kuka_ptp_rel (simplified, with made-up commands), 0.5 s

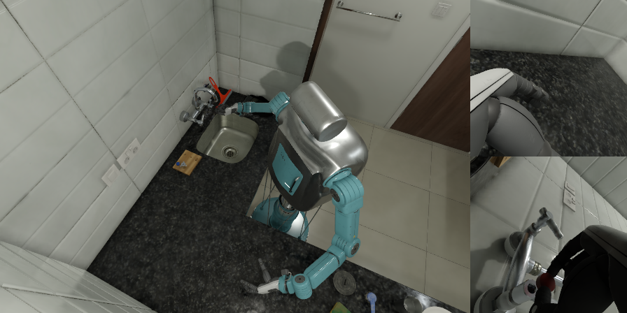R joints -38 23 45 76 -6 51 -30, 215 -666 161, 65 -76 0, 73 62 27, 7, tips 18 31 107, 18 62 109, 6 44 63. L joints -5 27 17 101 74 -59 37, 443 308 162, 23 -89 -39, -88 -36 31, 96, tips 15 12 123, 21 -106 124, 4 -106 125. Torso joints 449. Base. Camera 586 450 1368, -23 -50 -84, -91 41 0

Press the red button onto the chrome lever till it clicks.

R: PTP_REL {A1 2.36, A2 3.14, A3 -0.89, A4 -3.53, A5 0.02, A6 -0.71, A7 1.20}
R: GRIP(0.0)
